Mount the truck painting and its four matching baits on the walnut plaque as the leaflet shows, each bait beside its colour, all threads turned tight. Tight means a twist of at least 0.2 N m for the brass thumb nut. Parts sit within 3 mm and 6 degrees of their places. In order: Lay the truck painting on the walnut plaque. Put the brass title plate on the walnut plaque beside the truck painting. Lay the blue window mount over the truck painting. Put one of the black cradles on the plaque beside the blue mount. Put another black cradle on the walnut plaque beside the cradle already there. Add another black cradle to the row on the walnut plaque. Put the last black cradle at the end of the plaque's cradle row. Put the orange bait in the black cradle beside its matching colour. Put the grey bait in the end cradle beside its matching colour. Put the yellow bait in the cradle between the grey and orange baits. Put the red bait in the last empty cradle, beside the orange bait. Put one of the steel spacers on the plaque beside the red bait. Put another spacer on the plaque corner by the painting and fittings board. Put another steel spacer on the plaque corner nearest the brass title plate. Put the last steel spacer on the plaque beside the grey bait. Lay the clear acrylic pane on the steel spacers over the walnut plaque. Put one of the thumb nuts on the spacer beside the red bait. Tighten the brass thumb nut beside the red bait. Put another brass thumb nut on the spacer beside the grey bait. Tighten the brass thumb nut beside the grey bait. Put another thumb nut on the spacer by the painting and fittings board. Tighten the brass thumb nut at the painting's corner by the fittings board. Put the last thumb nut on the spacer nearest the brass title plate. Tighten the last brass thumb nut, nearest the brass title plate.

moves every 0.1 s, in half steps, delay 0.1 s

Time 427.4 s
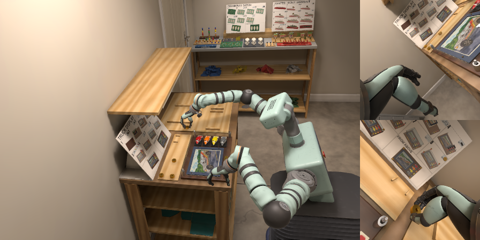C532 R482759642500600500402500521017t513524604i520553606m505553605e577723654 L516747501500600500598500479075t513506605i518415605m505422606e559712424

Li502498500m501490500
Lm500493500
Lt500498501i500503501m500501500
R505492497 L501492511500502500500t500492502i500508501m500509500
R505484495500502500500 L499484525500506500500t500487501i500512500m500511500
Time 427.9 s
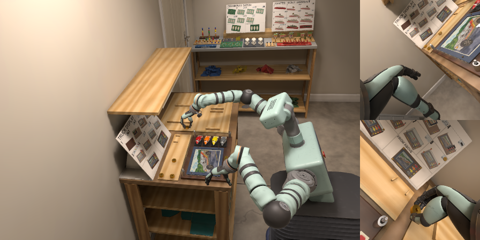C532 R482759642500600500402500521017t513524604i520553606m505553605e577722654 L516747501500600500598500478081t513509604i520413605m505413605e558712424

R508480494 L498484545500514500500t500487501i500511500m500511500
R508480492500502500500 L494494567500520500500t500490500i500510500m500512500
R512480489500506500500 L491502585500524500500t500491500i500511500m500512500
R518480482500508500500 L490508595502528501500t500491500i500511500m500512500
R519478478500506500500 L491510599502528501500t500491500i500510500m500505500
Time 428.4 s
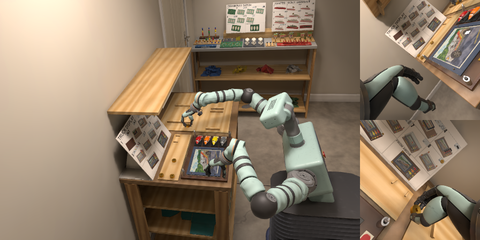C532 R484755640500600500403500524017t513524604i520553606m505553605e579720654 L514746519500600499593499462048t513492605i520432606m505432606e545710438

R519478478500506500500 L491510599501528502500t500491500i500505500m500506500
R521478479500508500500 L491512599501528502500t500500499m500503499
R520482481498508499500 L491514599502530501500t500500499i500501500m500501500
R518484480498506499500t501517495i498488496m501494498 L490512595502528501500t500499500i500501500m500501500
R516488480500506500500 L491512591502526501500t500494499i500503499m500502499
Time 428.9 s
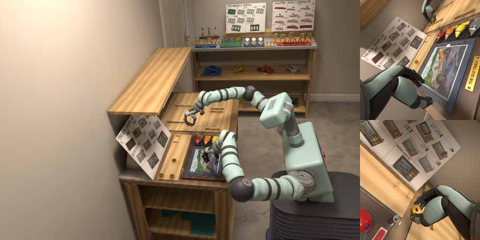C532 R489750634500600500405500531017t513524604i520553606m505553605e581716654 L511750547501600499579499438035t513486604i520439606m505438605e531713460

R516490482501506498500 L492510581502524501500t500499500i500501500m500501500
R515492483501506498500 L493512569501522502500t500499500
R513496485500504500500 L494512557503518503500t499500500i500499500
R509498490500504500500 L497514547504514501500t500499500
R507500491 L499516533502510501500m500501500
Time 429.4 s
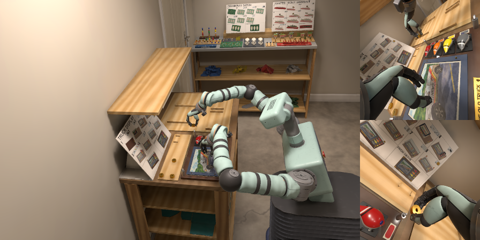C532 R492749630500600500407500536017t511524604i520553606m506553605e581715654 L508754567500600499565499424031t513483604i520440605m505439605e526718476

R506504493 L499516518
R505502495t504518494i499489496 L500510506502502501500
hold
hold
hold
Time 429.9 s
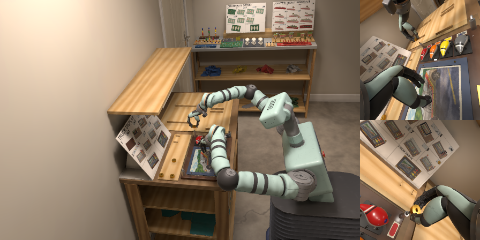C532 R493751629501600500407501537017t512524604i521553606m506553605e582715654 L508757571500600500562500421030t513482604i520440605m505440605e525721478

hold
R499502498500502500500
R497508497
R499510496
R503510497
